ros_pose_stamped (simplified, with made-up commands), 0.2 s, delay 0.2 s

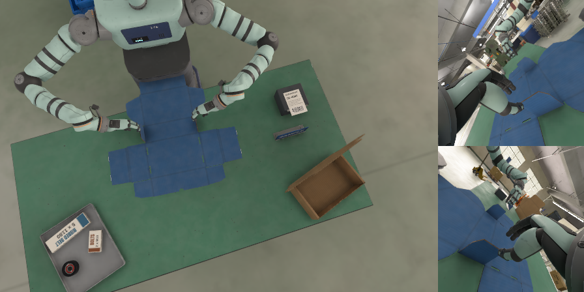R 462 -146 126, 8 33 -94, 19 92 34, 30, tips 13 18 104, 18 60 105, 4 60 105. L 464 141 125, 8 -33 -94, -21 92 -34, 30, tips 13 -18 104, 18 -61 105, 4 -61 105. Base. Camera 891 132 1259, -24 5 -97, 21 98 0
right_pose: {position: {x: 0.4621, y: -0.1457, z: 0.1258}, orientation: {x: 0.100, y: 0.980, z: 0.169, w: 0.023}}
right_gripper: {position: 0.0298}
right_thumb: {thumb_x: 0.0132, thumb_y: 0.0179, thumb_z: 0.1043}
right_index: {index_x: 0.0177, index_y: 0.0603, index_z: 0.1054}
right_middle: {middle_x: 0.0035, middle_y: 0.0604, middle_z: 0.1051}
left_pose: {position: {x: 0.4644, y: 0.1405, z: 0.1253}, orientation: {x: -0.108, y: 0.979, z: -0.169, w: 0.022}}
left_gripper: {position: 0.0300}
left_thumb: {thumb_x: 0.0125, thumb_y: -0.0181, thumb_z: 0.1043}
left_index: {index_x: 0.0177, index_y: -0.0606, index_z: 0.1053}
left_middle: {middle_x: 0.0036, middle_y: -0.0607, middle_z: 0.1051}
base: {forward: 0.0000, left: 0.0000, turn_left: 0.000}

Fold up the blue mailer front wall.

right_pose: {position: {x: 0.4599, y: -0.1373, z: 0.1165}, orientation: {x: 0.051, y: 0.990, z: 0.091, w: 0.090}}
right_gripper: {position: 0.0300}
right_thumb: {thumb_x: 0.0130, thumb_y: 0.0175, thumb_z: 0.1042}
right_index: {index_x: 0.0177, index_y: 0.0605, index_z: 0.1054}
left_pose: {position: {x: 0.5423, y: 0.1670, z: 0.1087}, orientation: {x: -0.246, y: 0.960, z: -0.127, w: 0.041}}
left_gripper: {position: 0.0299}
left_thumb: {thumb_x: 0.0129, thumb_y: -0.0178, thumb_z: 0.1042}
left_index: {index_x: 0.0176, index_y: -0.0602, index_z: 0.1054}
left_middle: {middle_x: 0.0036, middle_y: -0.0603, middle_z: 0.1051}
base: {forward: 0.0000, left: 0.0001, turn_left: 0.000}
